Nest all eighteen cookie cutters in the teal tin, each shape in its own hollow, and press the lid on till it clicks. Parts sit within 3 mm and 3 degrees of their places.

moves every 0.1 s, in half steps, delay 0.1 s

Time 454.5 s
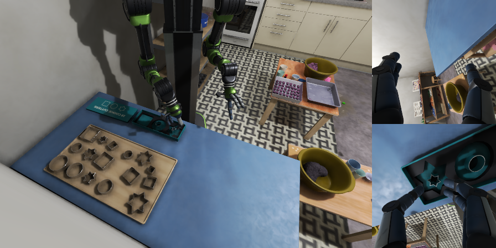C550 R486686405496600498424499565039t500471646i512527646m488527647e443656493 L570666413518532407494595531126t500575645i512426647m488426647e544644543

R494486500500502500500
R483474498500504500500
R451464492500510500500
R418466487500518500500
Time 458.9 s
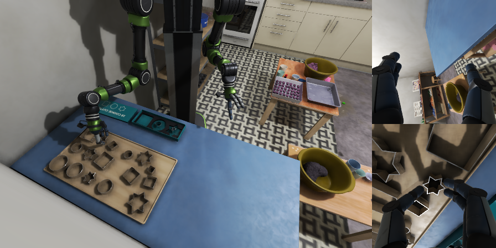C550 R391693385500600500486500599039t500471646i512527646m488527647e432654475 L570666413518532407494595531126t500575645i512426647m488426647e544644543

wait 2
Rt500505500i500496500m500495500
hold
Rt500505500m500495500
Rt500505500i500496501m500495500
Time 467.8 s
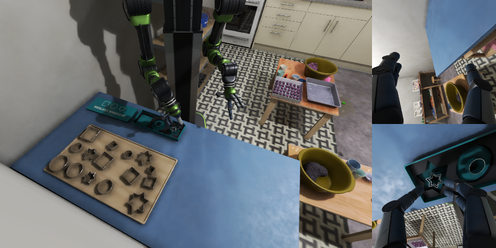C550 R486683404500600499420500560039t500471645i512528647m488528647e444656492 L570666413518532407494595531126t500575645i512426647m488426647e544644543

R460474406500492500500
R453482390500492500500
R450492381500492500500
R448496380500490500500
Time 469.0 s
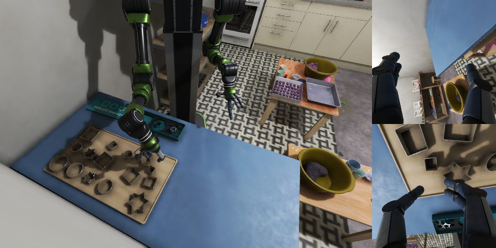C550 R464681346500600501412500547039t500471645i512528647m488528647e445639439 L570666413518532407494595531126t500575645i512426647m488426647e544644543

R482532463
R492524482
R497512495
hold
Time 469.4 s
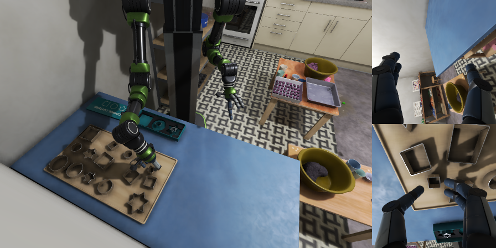C550 R462686341500600501412500547039t500471645i512528647m488528647e444636435 L570666413518532407494595531126t500575645i512426647m488426647e544644543

hold
hold
R500510503
R502520501499500502500
R502534501
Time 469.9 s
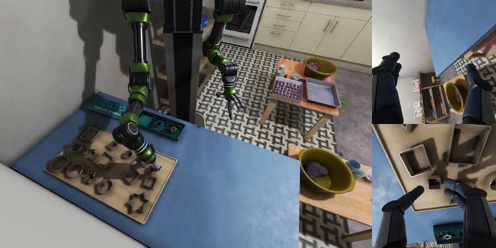C550 R461686341500600500412500547039t500471645i512528647m488528647e444636435 L570666413518532407494595531126t500575645i512426647m488426647e544644543

R502540501
R500532503
R500522503
hold
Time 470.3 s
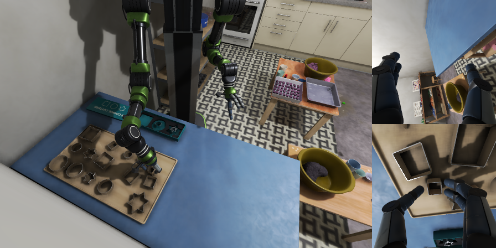C550 R462692341500600500412500547039t500471645i512528647m488528647e444636436 L570666413518532407494595531126t500575645i512426647m488426647e544644543

hold
hold
hold
Rt500505500i500494500m500495500
hold
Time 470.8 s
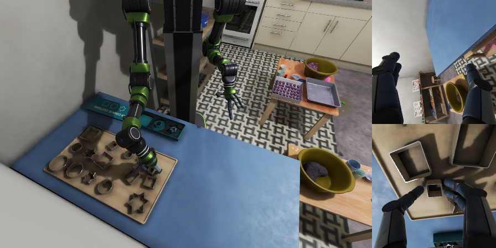C550 R462694341500600500412500547038t500472645i512527647m488527647e444636436 L570666413518532407494595531126t500575645i512426647m488426647e544644543

Rt500505500i500494500m500495500
Rt500505500i500494500m500495500
Rt500505500i500494500m500495500
Rt500500499i500499500m500495500
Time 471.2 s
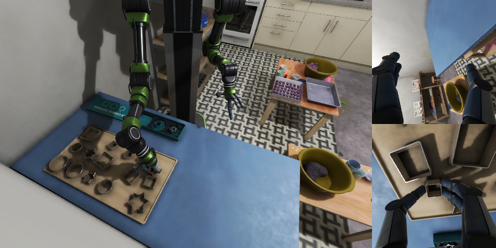C550 R462694341500600500412500547028t500477646i512521647m488522647e444636436 L570666413518532407494595531126t500575645i512426647m488426647e544644543

Rt500503499i500497499m500498499
Rt500507498i500495498m500496498
Rt500508498
Ri500495498m500495499
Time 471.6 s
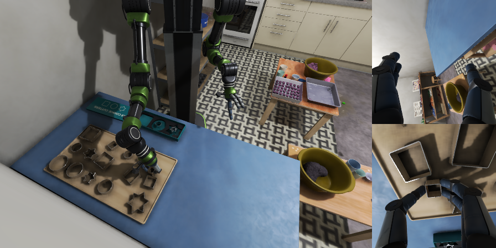C550 R462694341500600500412500547026t500478645i512521647m488521646e444636436 L570666413518532407494595531126t500575645i512426647m488426647e544644543

Ri500494498m500495499
hold
hold
R499484502
R500466503
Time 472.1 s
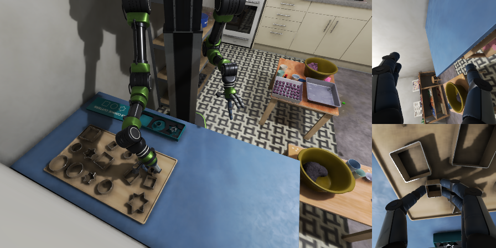C550 R462694341500600500412500547026t500478645i512521647m488521647e444636436 L570666413518532407494595531126t500575645i512426647m488426647e544644543

R498438511
R493418526
R485422559500498500500
R478438592500496500500
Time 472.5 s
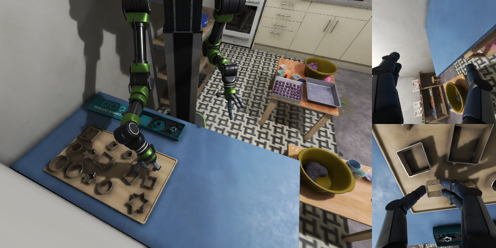C550 R461686342500600499412500547026t500478645i512521647m488521647e444637437 L570666413518532407494595531126t500575645i512426647m488426647e544644543

R472466619
R467484631501496498500
R466494635501496498500
R466500635503496500500
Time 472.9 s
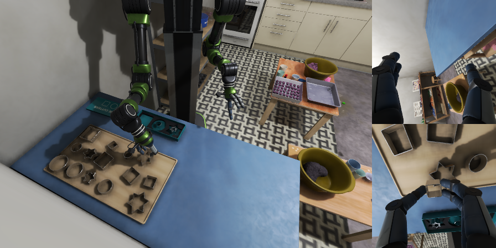C550 R456678361500600499411501545026t500478645i512521647m488521647e442648455 L570666413518532407494595531126t500575645i512426647m488426647e544644543

R468500637503496500500
R468502637503496500500
R468500637503496500500
R468500637502496501500
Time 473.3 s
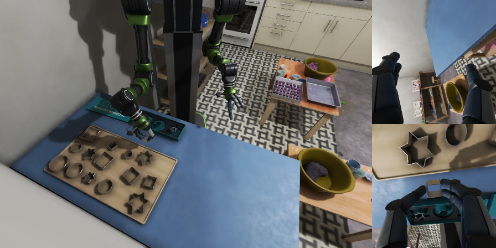C550 R451678380500600499410501543026t500478645i512521647m488521647e441653469 L570666413518532407494595531126t500575645i512426647m488426647e544644543

R468500637502496501500
R468502637502496501500
R468506634503496500500
R470512631501496498500
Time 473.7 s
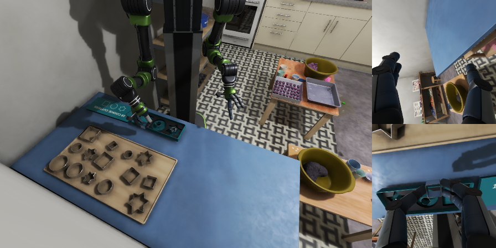C550 R445678402500600499409500541026t500478645i512521647m488521647e442656488 L570666413518532407494595531126t500575645i512426647m488426647e544644543

R475526611
R481538585
R489538552502498501500
R495528524
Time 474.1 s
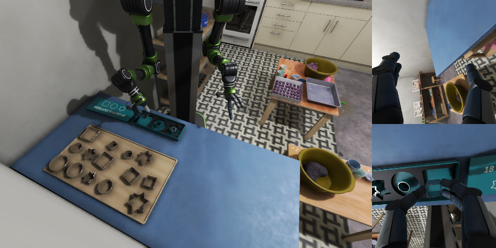C550 R440681421501600499408501540026t500478645i512521647m488521647e446655506 L570666413518532407494595531126t500575645i512426647m488426647e544644543

R498516509
hold
hold
hold
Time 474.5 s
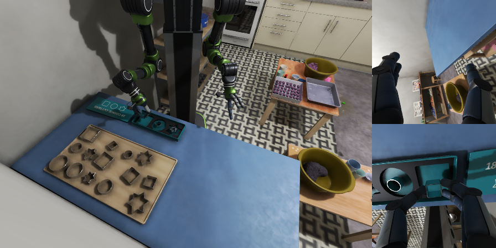C550 R439685424500600500408500539026t500478645i512521647m488521647e448655509 L570666413518532407494595531126t500575645i512426647m488426647e544644543

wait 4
R500508500500502500500
R500516500
R502524501500504500500
R502526501
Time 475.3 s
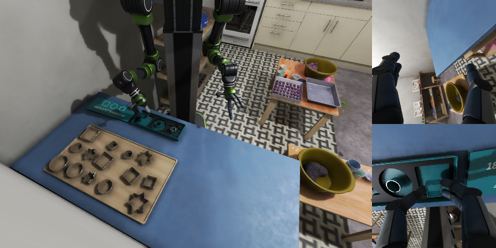C550 R439686424500600500408500540026t500478645i512521647m488521647e448655509 L570666413518532407494595531126t500575645i512426647m488426647e544644543

R502528501
R502528501
R500528500
R500524500
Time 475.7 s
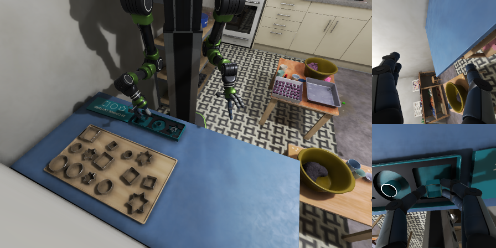C550 R440691424500600500409500541026t500478645i512521647m488521647e448654511 L570666413518532407494595531126t500575645i512426647m488426647e544644543

R500518500
hold
R499504502
hold
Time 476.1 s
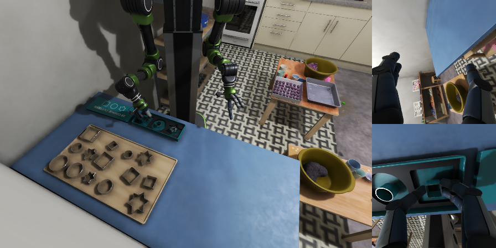C550 R440694424500600500409500541026t500478645i512521647m488521647e448654512 L570666413518532407494595531126t500575645i512426647m488426647e544644543

hold
hold
Rt500505499i500496499m500496499
Rt500502500i500499500m500499500
Rt500499500i500501500m500501500
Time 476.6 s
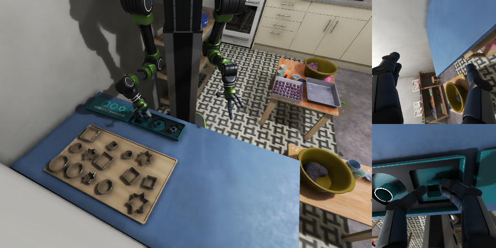C550 R439694424500600500409500541026t500478645i512520647m488521647e449654512 L570666413518532407494595531126t500575645i512426647m488426647e544644543

Rt500498500i500502500m500502500
Rt500497500i500503500m500504500
Rt500496500i500505500m500505500
Rt500492500i500510500m500509500
Rt500493500
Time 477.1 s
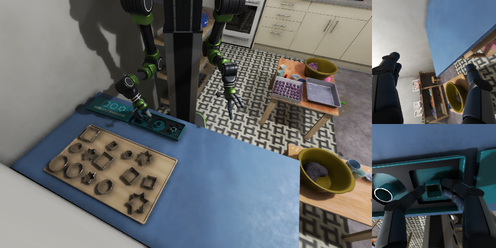C550 R439694424500600500409500541037t500472646i512526647m488527647e449654512 L570666413518532407494595531126t500575645i512426647m488426647e544644543

hold
Ri500504500m500503500
hold
Ri500503500
R500496500
R500484500t500499500
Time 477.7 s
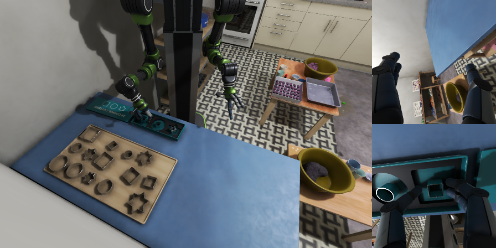C550 R439694424500600500409500541047t500468646i512531647m488532647e449654512 L570666413518532407494595531126t500575645i512426647m488426647e544644543

R498466499500502500500
R489438485500506500500i500500499
R475418468500510500500i500499500
R453426438500514500500
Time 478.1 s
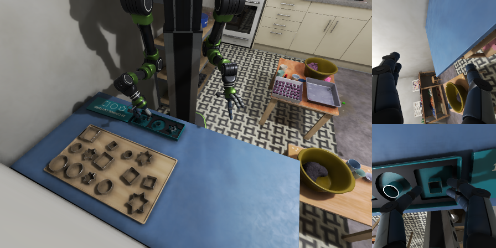C550 R439688423500600500410500543049t500467646i512533646m488532647e448654510 L570666413518532407494595531126t500575645i512426647m488426647e544644543

R435448414500518500500
R422472395500522500500
R416488386500524500500
R413494384500524500500
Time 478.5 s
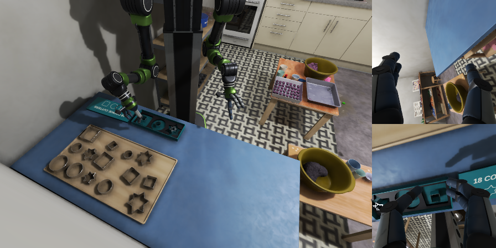C550 R429680408500600500414500552048t500467646i512532647m488532647e443656494 L570666413518532407494595531126t500575645i512426647m488426647e544644543

R413498384500524500500
R413500384500524500500
R415504388499522502500
R426518403499518502500
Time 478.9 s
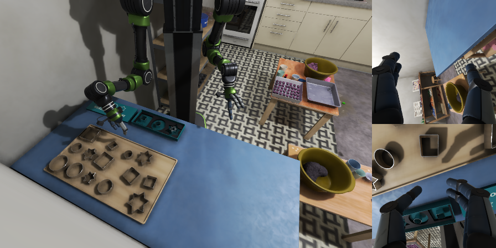C550 R415680389501600501422500563048t500467646i512532647m488532647e435654475 L570666413518532407494595531126t500575645i512426647m488426647e544644543

R443530423499512502500
R464532453
R483526477
hold
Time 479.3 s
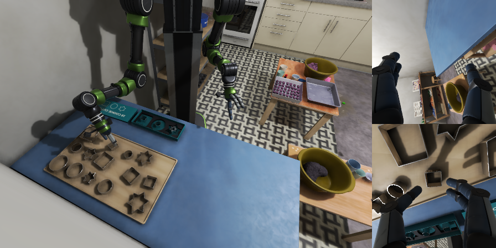C550 R406684376501600501427500568048t500467646i512532647m488532647e429650463 L569666413518532407494595531126t500575645i512426647m488426647e544644543

hold
hold
R502500501
hold
hold
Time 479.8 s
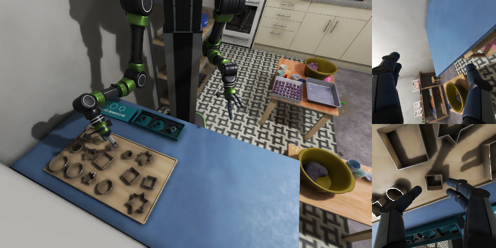C550 R405686375500600500427500568048t500467646i512532647m488532647e428650463 L570666413518532407494595531126t500575645i512426647m488426647e544644543

hold
hold
R503498503
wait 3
R500508503
R500518503497500500500
R500530503
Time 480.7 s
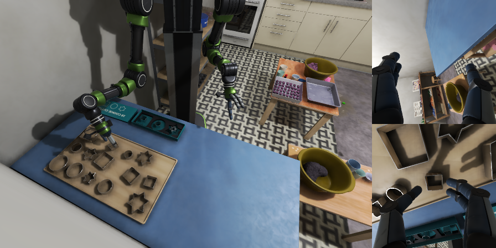C550 R406686376500600500427500568048t500467646i512532647m488532647e428650463 L570666413518532407494595531126t500575645i512426647m488426647e544644543

R500536503
R500530503
R502520501
hold
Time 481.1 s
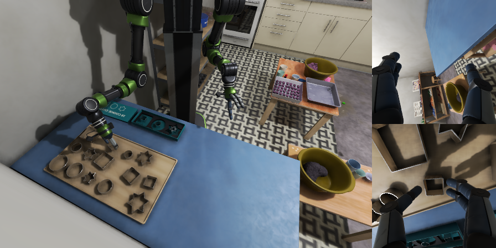C550 R406692376500600499427501568048t500467646i512532647m488532647e429651465 L570666413518532407494595531126t500575645i512426647m488426647e544644543

R502502501
hold
hold
Rt500505500i500495500m500495500
hold
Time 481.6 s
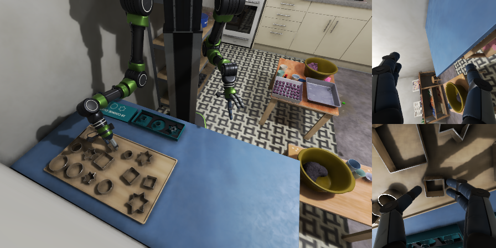C550 R406693376500600499427501568048t500467646i512532647m488532647e429651465 L570666413518532407494595531126t500575645i512426647m488426647e544644543

Rt500505500i500495500m500495500
Rt500505500i500495500m500495500
Rt500505500i500495500m500495500
Rt500501500i500499500m500499500
Rt500504499i500497499m500497499
Rt500507497i500495498m500495498
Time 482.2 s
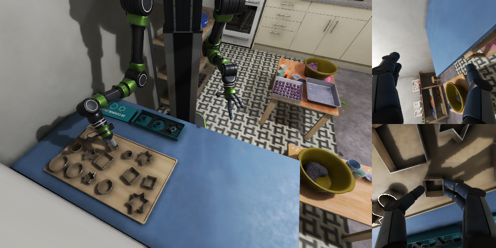C550 R406693376500600499427501568037t500472646i512527647m488527647e429651465 L570666413518532407494595531126t500575645i512426647m488426647e544644543

hold
Rt500508498i500494499m500494499
Rt500507499
hold
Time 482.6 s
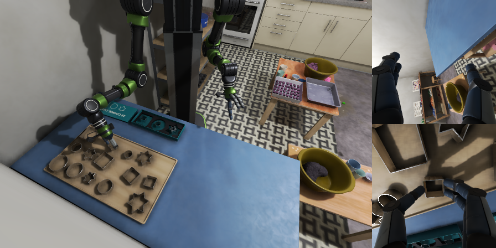C550 R406693376500600499427501568036t500474645i512527647m488527647e429651465 L570666413518532407494595531126t500575645i512426647m488426647e544644543

hold
hold
R502484501
R502464504500498500500
R512436516500494500500
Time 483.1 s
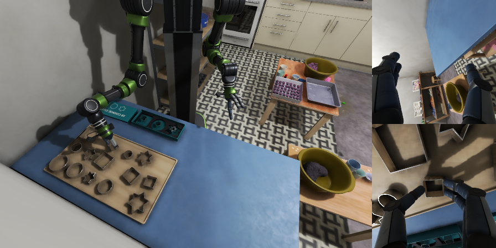C550 R406692376500600499427501568036t500473645i512526647m488526647e429651465 L570666413518532407494595531126t500575645i512426647m488426647e544644543

R525418535500490500500
R548426566500484500500
R567448591502480501500
R581474611503476500500
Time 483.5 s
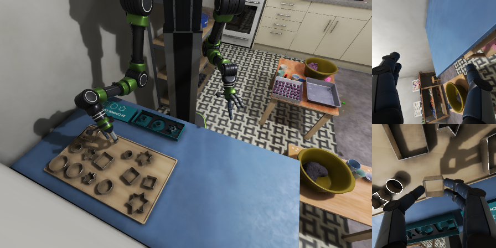C550 R409681380500600499424501565036t500473645i512526647m488526647e430651467 L570666413518532407494595531126t500575645i512426647m488426647e544644543

R586488618503476500500
R589496620501476498500
R589500620501476498500
R590504622501474498500
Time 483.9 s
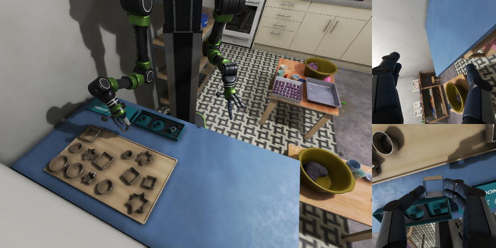C550 R422678398500600499416500554036t500473645i512526647m488526647e438655481 L570666413518532407494595531126t500575645i512426647m488426647e544644543

R586508618501476498500
R575522603501480498500
R559534581501486498500
R537536551
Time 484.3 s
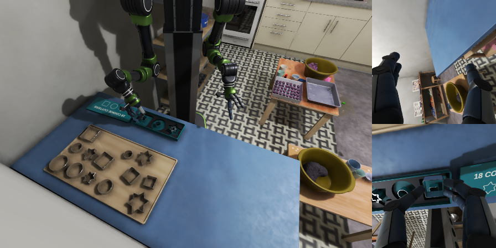C550 R435679417500600499409500542036t500473645i512526647m488526647e445656501 L570666413518532407494595531126t500575645i512426647m488426647e544644543

R520528526
R508516509
hold
hold
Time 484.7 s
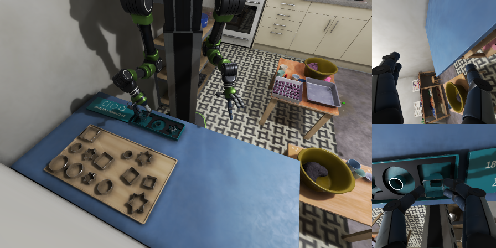C550 R440684424500600500408500539036t500473645i512526647m488526647e448655509 L570666413518532407494595531126t500575645i512426647m488426647e544644543

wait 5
R500500500
hold
hold
hold
R499500502
hold
hold
hold
R497508503
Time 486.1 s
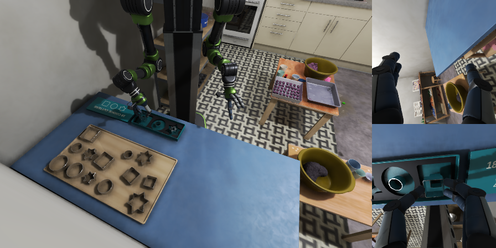C550 R440685424501600500408501539036t500473645i512526647m488526647e448655509 L570666413518532407494595531126t500575645i512426647m488426647e544644543

R496516505499500502500
R495526506
R496530505
R497532503
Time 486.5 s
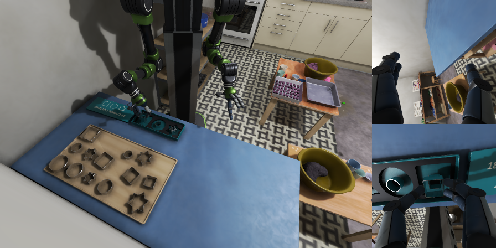C550 R439687424500600499408500539036t500473645i512526647m488526647e448654510 L570666413518532407494595531126t500575645i512426647m488426647e544644543

R500530500
R500524500
R500516500
hold
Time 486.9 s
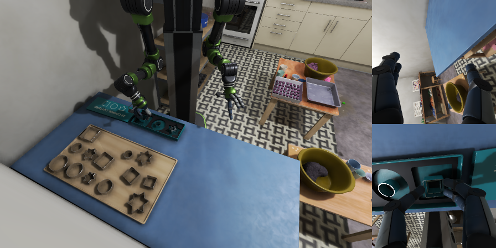C550 R439692425500600499408500539036t500473645i512526647m488526647e449654512 L570666413518532407494595531126t500575645i512426647m488426647e544644543

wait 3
Rt500503499i500497499m500497499
Rt500501500i500499500m500499500
Rt500498500i500502500m500502500
Rt500497500i500503500m500503500
Rt500496500i500504500m500504500
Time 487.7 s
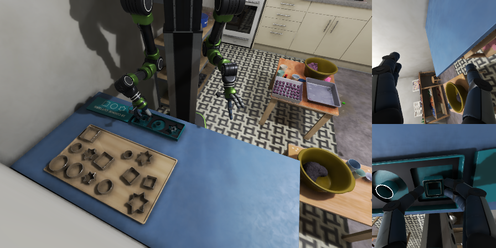C550 R439693425500600499408500539039t500472646i512528647m488528647e449654512 L570666413518532407494595531126t500575645i512426647m488426647e544644543

Rt500494500i500506500m500506500
hold
hold
hold
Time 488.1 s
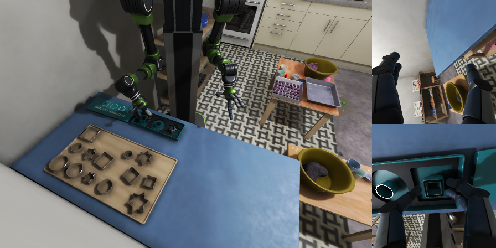C550 R439693425500600499408500539050t500466646i512533647m488533647e449654512 L570666413518532407494595531126t500575645i512426647m488426647e544644543

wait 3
R500492500
R500480500
R499458492
R497434476500498500500
R491428447500494500500
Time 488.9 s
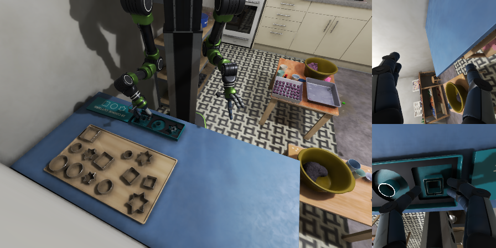C550 R439690424500600499408500539051t500466646i512534647m488534647e449654511 L570666413518532407494595531126t500575645i512426647m488426647e544644543

R486440416500490500500
R482462391500488500500
R478480377500486500500
R477490371500486500500
